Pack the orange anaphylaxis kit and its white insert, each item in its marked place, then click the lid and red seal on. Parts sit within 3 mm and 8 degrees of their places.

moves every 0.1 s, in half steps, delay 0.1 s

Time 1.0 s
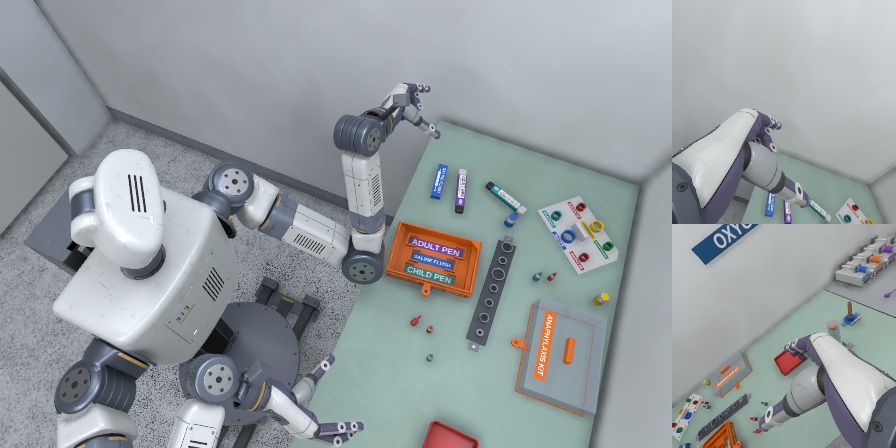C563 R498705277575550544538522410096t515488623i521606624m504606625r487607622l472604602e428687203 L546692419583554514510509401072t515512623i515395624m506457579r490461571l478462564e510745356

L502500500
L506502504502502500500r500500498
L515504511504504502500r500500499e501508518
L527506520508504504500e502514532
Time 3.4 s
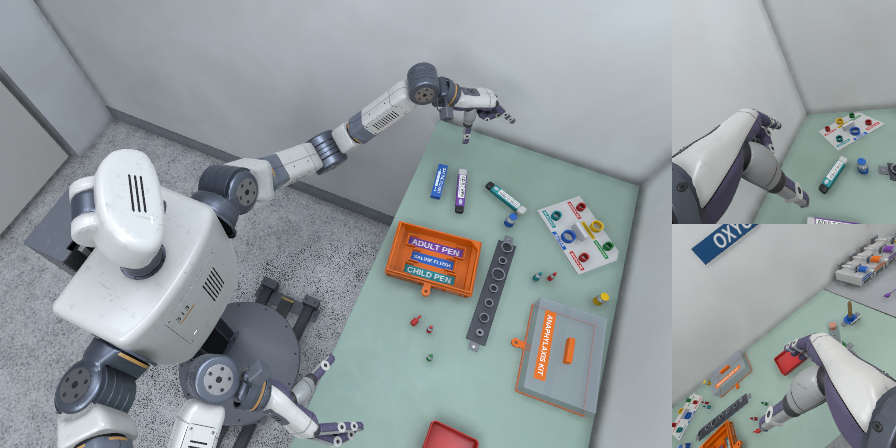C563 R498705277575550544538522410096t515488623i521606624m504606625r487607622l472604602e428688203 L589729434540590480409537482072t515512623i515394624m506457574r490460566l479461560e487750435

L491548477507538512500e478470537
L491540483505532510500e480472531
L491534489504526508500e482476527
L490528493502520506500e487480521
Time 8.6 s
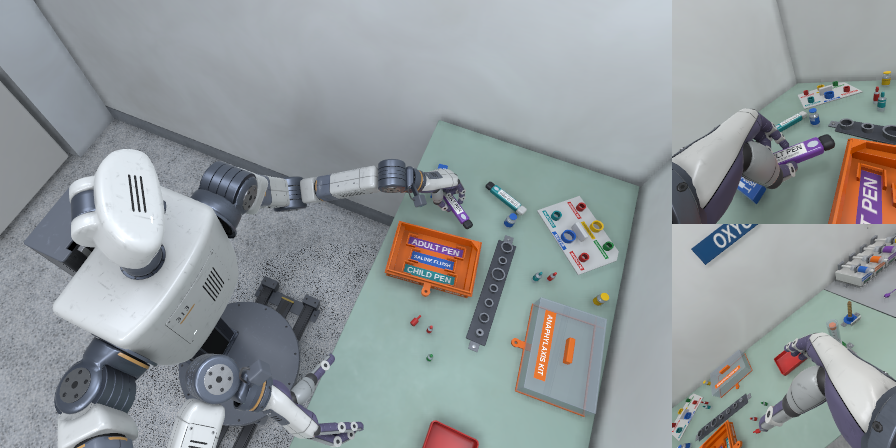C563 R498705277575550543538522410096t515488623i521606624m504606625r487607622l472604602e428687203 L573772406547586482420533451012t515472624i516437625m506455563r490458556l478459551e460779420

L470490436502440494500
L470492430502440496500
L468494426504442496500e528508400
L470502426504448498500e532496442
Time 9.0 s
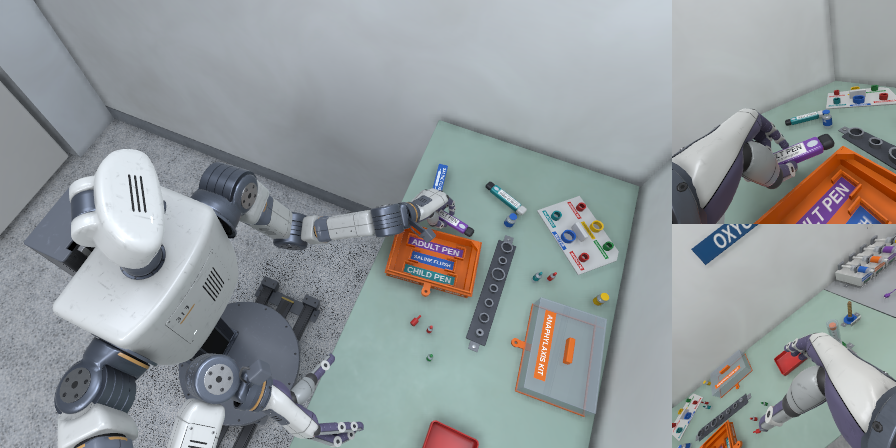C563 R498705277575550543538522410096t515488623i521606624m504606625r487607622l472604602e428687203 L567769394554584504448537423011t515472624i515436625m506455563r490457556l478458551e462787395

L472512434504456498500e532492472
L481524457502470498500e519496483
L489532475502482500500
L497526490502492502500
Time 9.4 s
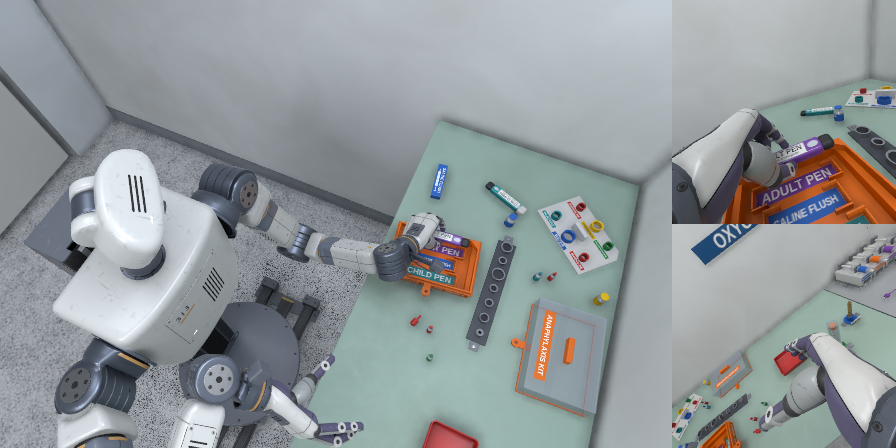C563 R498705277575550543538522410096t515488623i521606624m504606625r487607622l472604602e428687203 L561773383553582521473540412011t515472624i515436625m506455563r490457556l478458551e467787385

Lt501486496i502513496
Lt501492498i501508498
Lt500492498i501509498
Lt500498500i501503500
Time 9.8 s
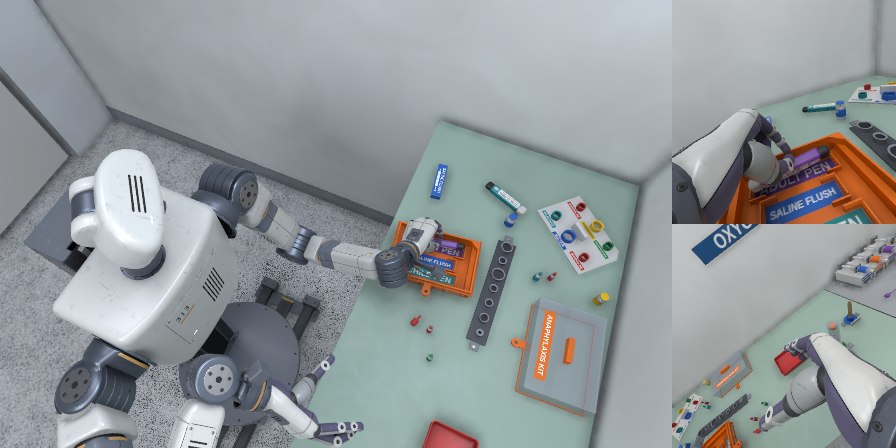C563 R498705277575550544538522410096t515488623i521606624m504606625r487607622l472604602e428687203 L561774382552583522474540412000t516463621i517446623m506455563r490457556l478458551e467787385

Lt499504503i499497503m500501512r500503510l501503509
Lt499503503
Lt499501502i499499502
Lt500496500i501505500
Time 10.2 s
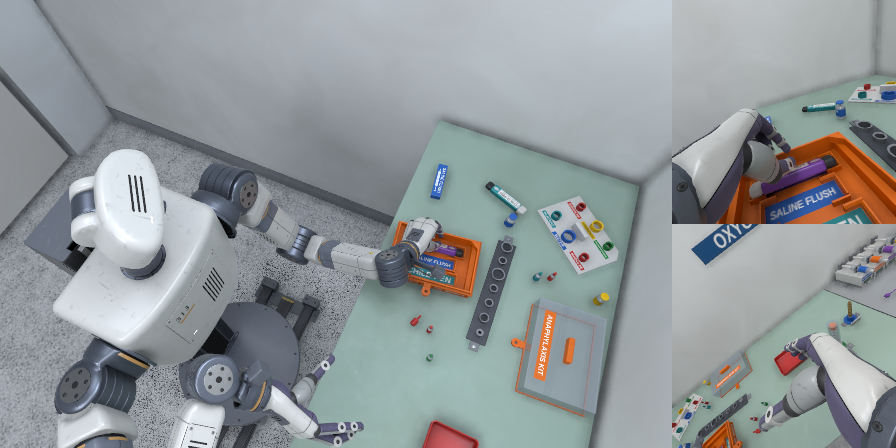C563 R498705277575550544538522410096t515488623i521606624m504606625r487607622l472604602e428687203 L561774382552583522474540412001t515466624i516443626m507457573r490460565l479461559e467787385

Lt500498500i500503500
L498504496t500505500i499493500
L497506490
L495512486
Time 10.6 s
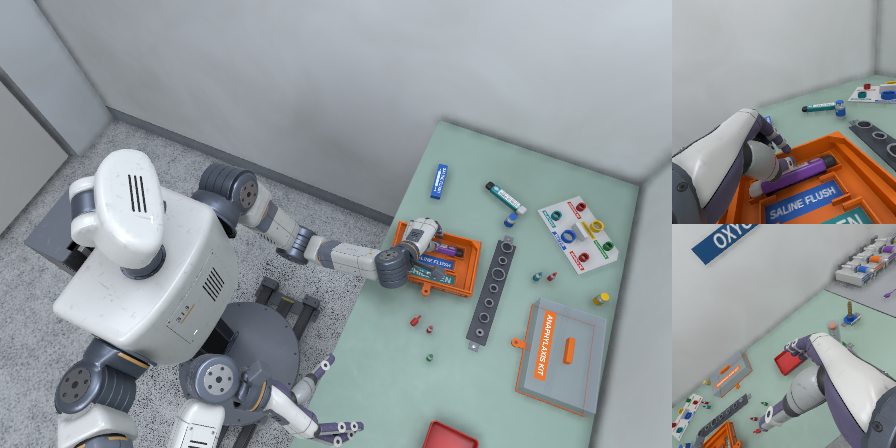C563 R498705277575550544538522410096t515488623i521606624m504606625r487607622l472604602e428687203 L561775382552583522474540412002t515466624i516442626m506456575r490460566l479461560e467787385

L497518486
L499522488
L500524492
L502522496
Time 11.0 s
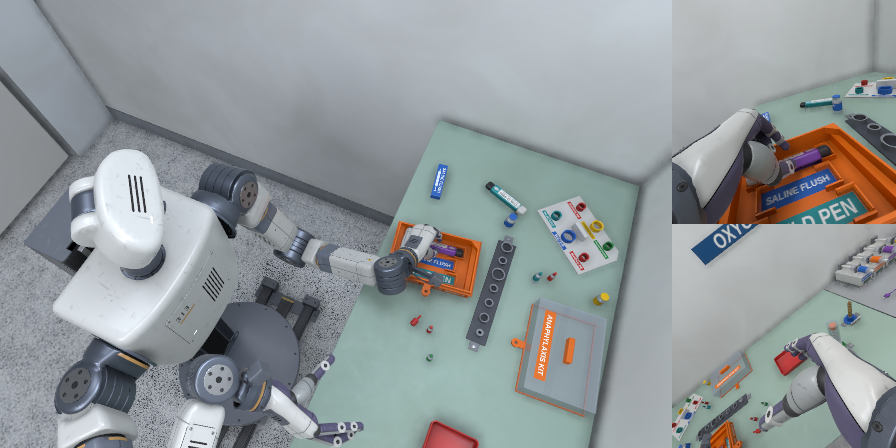C563 R498705277575550544538522410096t515488623i521606624m504606625r487607622l472604602e428687203 L561779379552583522474540412007t515469624i515438626m507456575r490460566l479461560e465788383

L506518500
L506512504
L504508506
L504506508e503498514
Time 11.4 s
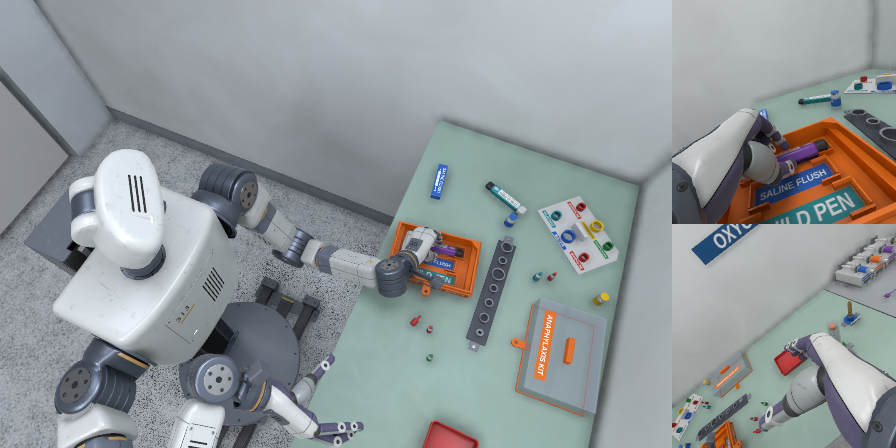C563 R498705277575550544538522410096t515488623i521606624m504606625r487607622l472604602e428687203 L562782379552583522474540412007t515469624i515438626m507456575r490460566l479461560e464788383

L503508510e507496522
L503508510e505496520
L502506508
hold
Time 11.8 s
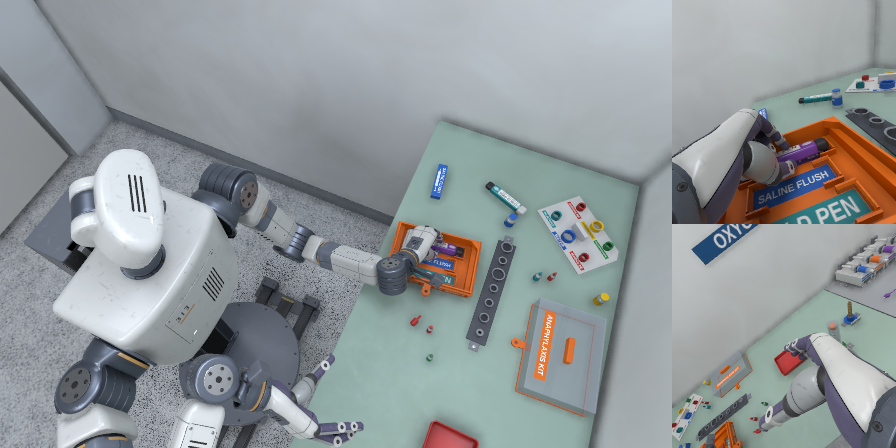C563 R498705277575550544538522410096t515488623i521606624m504606625r487607622l472604602e428687203 L562783381552583522474540412007t515469624i515438626m507456575r490460566l479461560e465788386

L500500502
L500496498
L498490492
L498482492
L498476496
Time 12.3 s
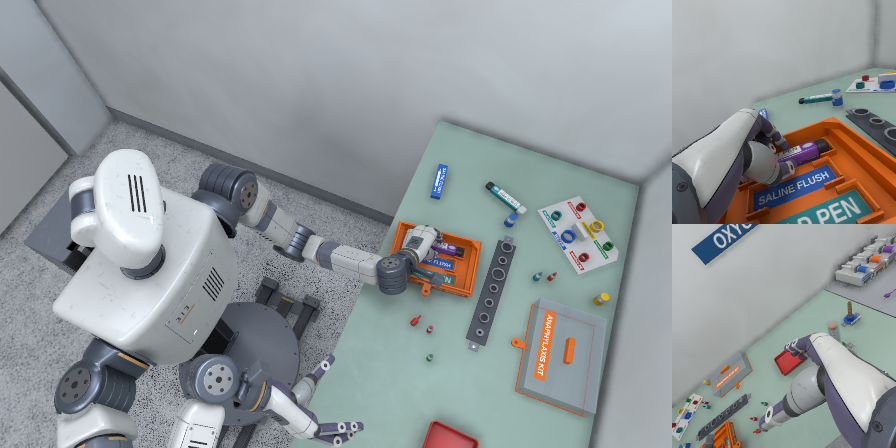C563 R498705277575550544538522410096t515488623i521606624m504606625r487607622l472604602e428687203 L562782380552583522474540412008t515469624i515438626m507456575r490460566l479461560e465787386

L500474502
L502478508
L504486508
hold
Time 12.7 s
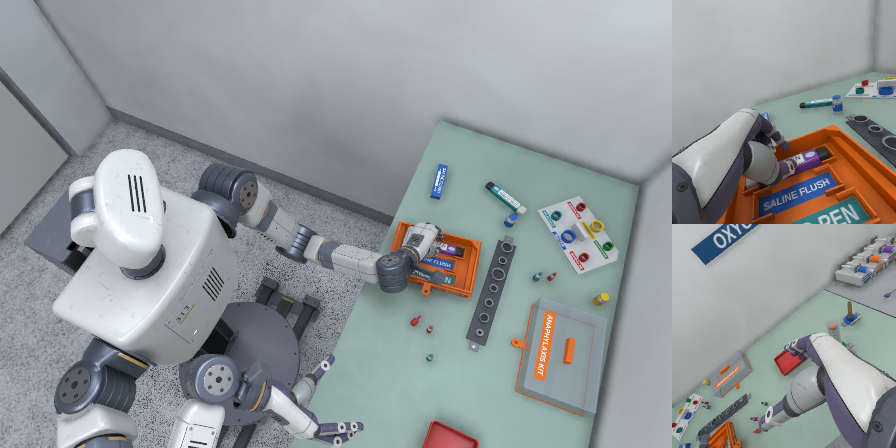C563 R498705277575550544538522410096t515488623i521606624m504606625r487607622l472604602e428687203 L562778381552583522474540412007t515469624i515438626m507456575r490460566l479461560e467787386

hold
hold
L500466500
L500430502e536486494
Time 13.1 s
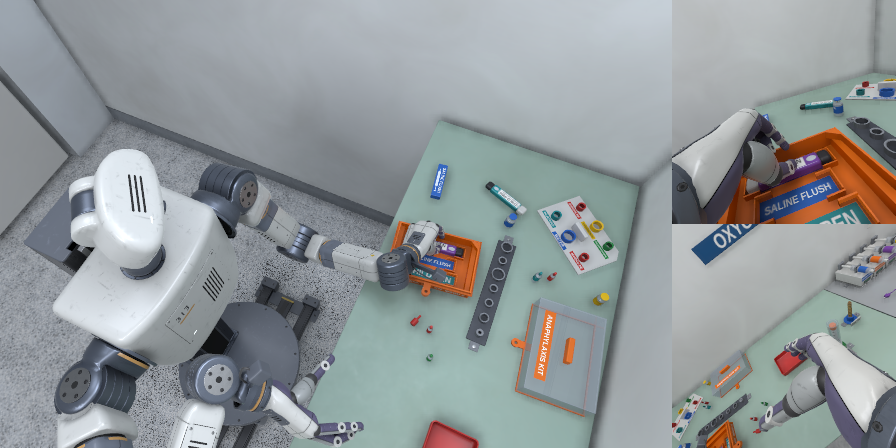C563 R498705277575550544538522410096t515488623i521606624m504606625r487607622l472604602e428687203 L562777381552583522474540412007t515469624i515438626m507456575r490460566l479461560e467787386

L500408500e551480491
L500414500e551478489
L500444500
L500478500
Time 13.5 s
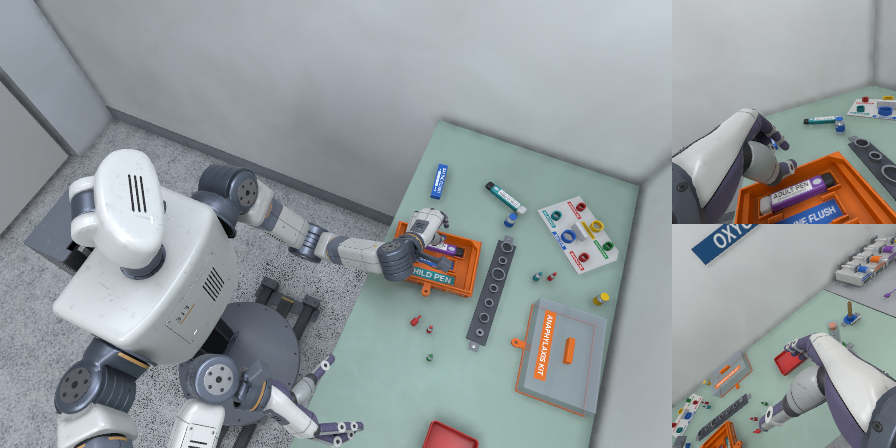C563 R498705277575550544538522410096t515488623i521606624m504606625r487607622l472604602e428687203 L562759381552583522474540412007t515469624i515438626m507456575r490460566l479461560e477783384

L500498500
hold
hold
B500504500
B500516500
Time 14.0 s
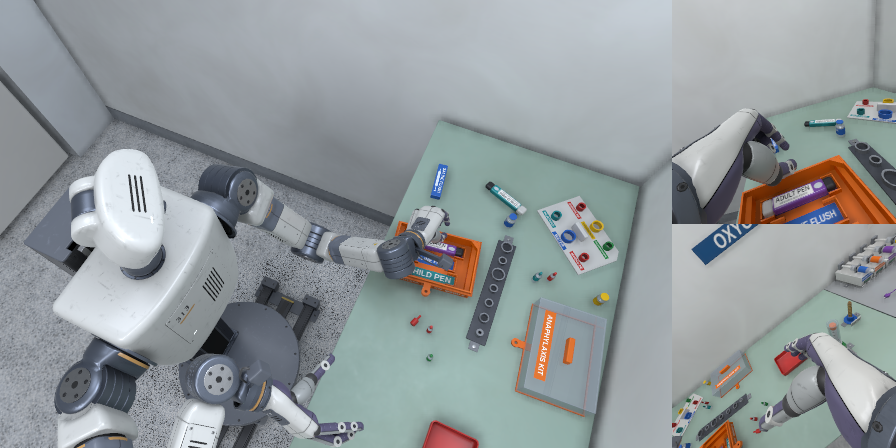C563 R498705277575550544538522410096t515488623i521606624m504606625r487607622l472604602e428687203 L562758381552583522474540412007t515469624i515438626m507456575r490460566l479461560e477782384

B500532500
B500545500
B501550500
B501549500
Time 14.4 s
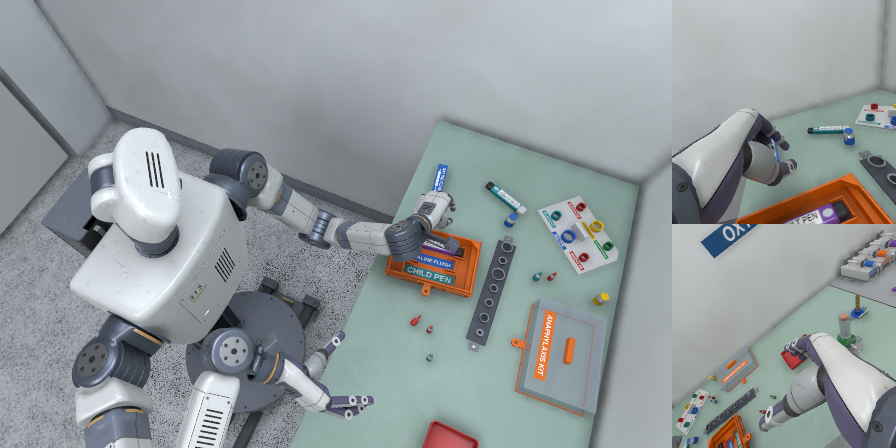C563 R504705290575550544538522410096t515488623i521606624m504606625r487607622l472604602e433688214 L568758395552583522474540412007t515469624i515438626m507456575r490460566l479461560e482782394

B500542500
B500528500
B500511499
hold
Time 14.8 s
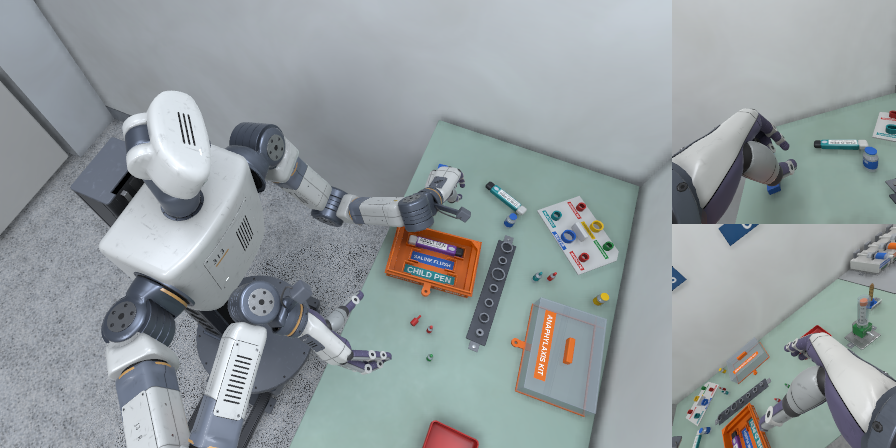C563 R511705306575551543537522410096t515488623i521606624m504606625r487607622l472604602e441687230 L576759410552583522474540412007t515469624i515438626m507456575r490460566l479461560e490782411

hold
hold
hold
hold
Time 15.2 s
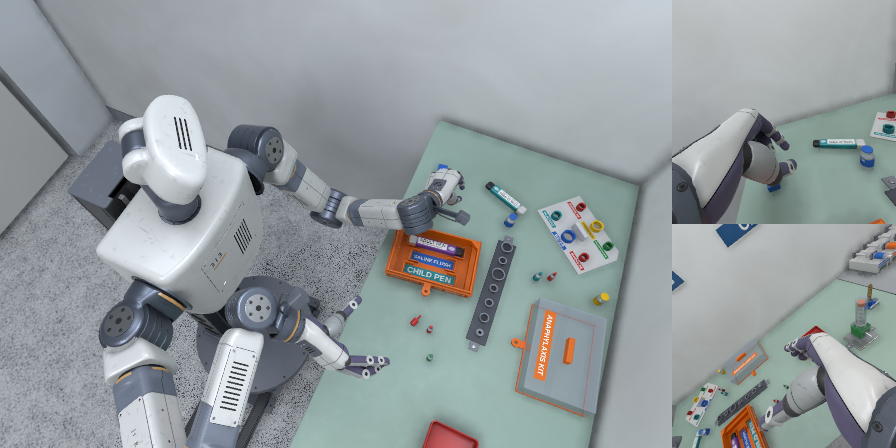C563 R510705303575550543537522410096t515488623i521606624m504606625r487607622l472604602e440687230 L575758408552583522474540412007t515469624i515438626m507456575r490460566l479461560e490782411

hold
hold
hold
hold
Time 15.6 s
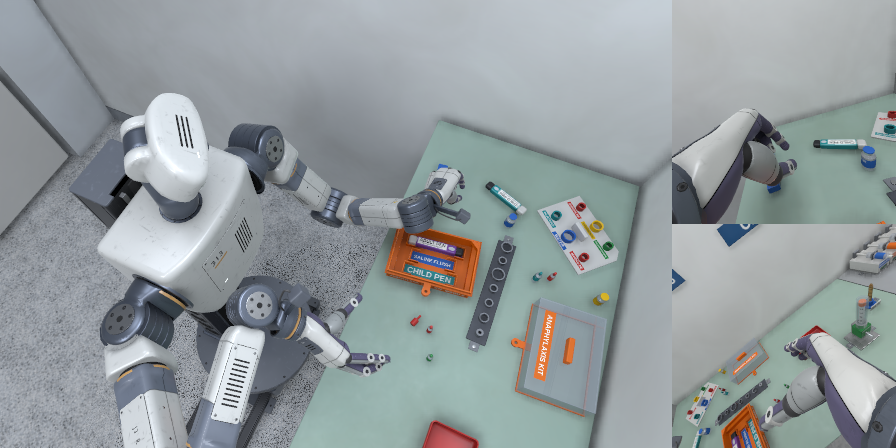C563 R511705304575550543537522410096t515488623i521606624m504606625r487607622l472604602e440687230 L575758409552583522474540412007t515469624i515438626m507456575r490460566l479461560e490782411

hold
L529506510500506504500e508496496
L563510520498514508500t500504500i500495500e517492487
L592518530497524514500t500510500i500489500e530482498
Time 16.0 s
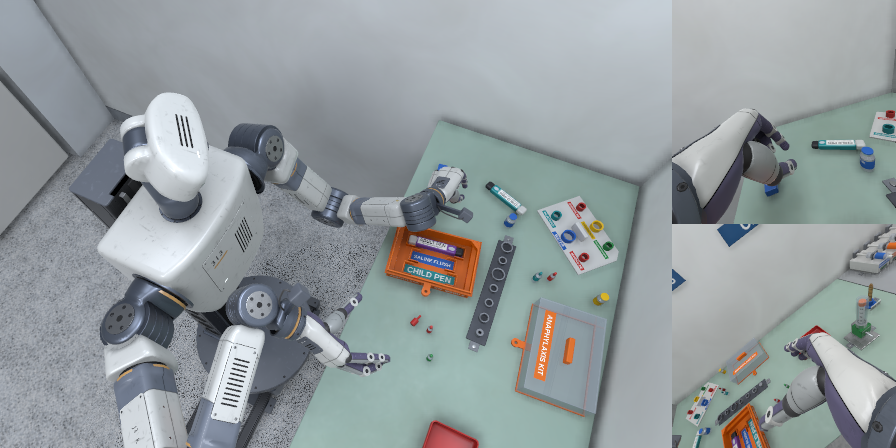C563 R510705304575550543537522410096t515488623i521606624m504606625r487607622l472604602e440687230 L581759411550584519469539413009t515470624i515437626m507456575r490460566l479461560e492782410

L608524537497534518500
L616530541499540522500
L614534539499542524500
L600540534501538520500
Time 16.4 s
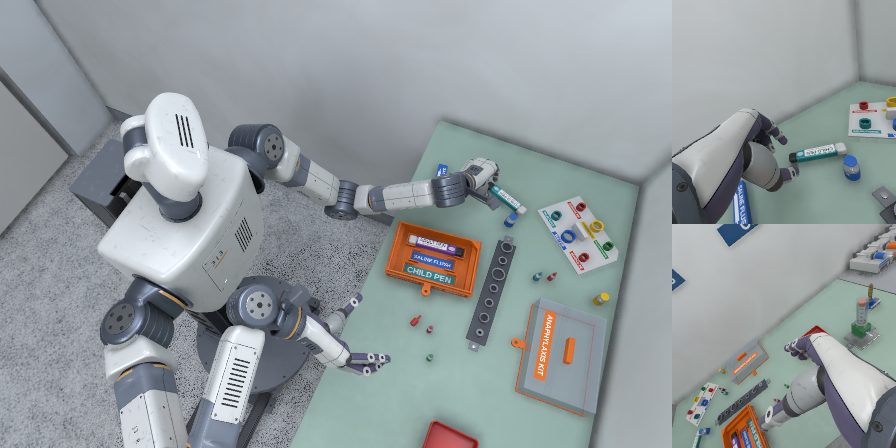C563 R511705304575550543537522410096t515488623i521606624m504606625r487607622l472604602e440687230 L600765417542590508446532422022t515479624i515427626m507456575r490460566l479461560e499777413

L582542527501530514500
L555546517501520510500
L531544510502512506500
L514530505500506502500
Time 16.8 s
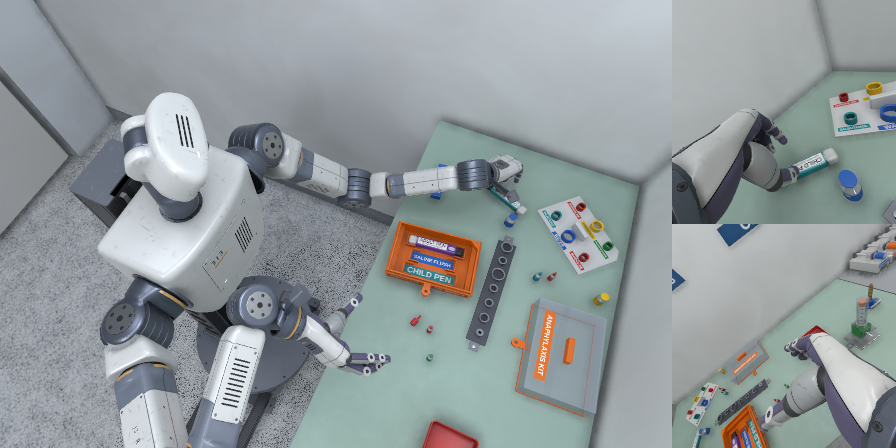C563 R511705304575550543537522410096t515488623i521606624m504606625r487607622l472604602e440687230 L614774421533594502430526434023t515479624i515427626m507456575r490460566l479461560e507770418

L504512502
hold
hold
L500520498
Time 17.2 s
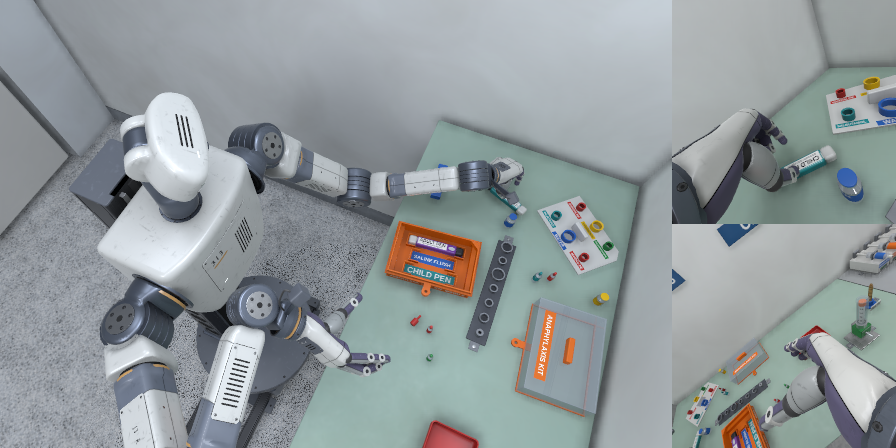C563 R511705304575550543537522410096t515488623i521606624m504606625r487607622l472604602e440687230 L615776421533595501428526435023t515479624i515427626m507456575r490460566l479461560e506770419

L498538498502502500500
L498546498
L500540500
L500530500
